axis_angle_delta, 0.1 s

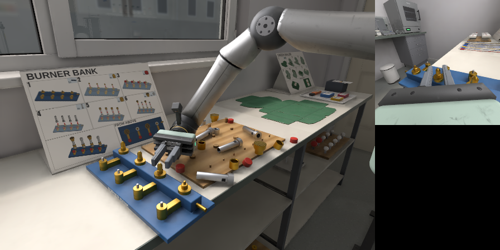R 531 -314 76, 62 78 -9, 78 -62 1, 24. Base. Camera 655 156 358, -35 -86 -36, -93 37 1

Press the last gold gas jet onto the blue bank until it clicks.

position: -1.4 -1.5 0.6; rotation: -0.60 0.43 0.67 9.7
base: 0.0 0.0 0.0
